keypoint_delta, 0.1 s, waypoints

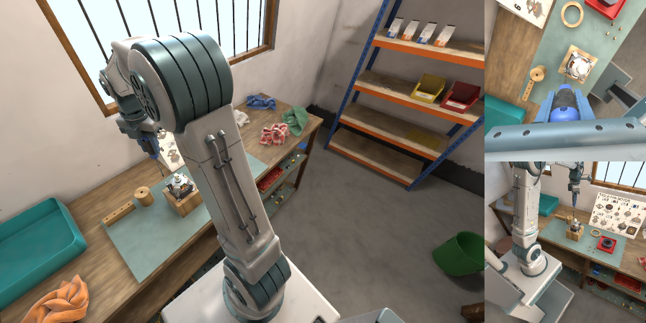R -299 445 476, 0 100 1, 98 0 -18, 31. Base. Camera 781, 0 73 68, 100 0 0

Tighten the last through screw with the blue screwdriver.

R500511499508500488490500512 B500500500
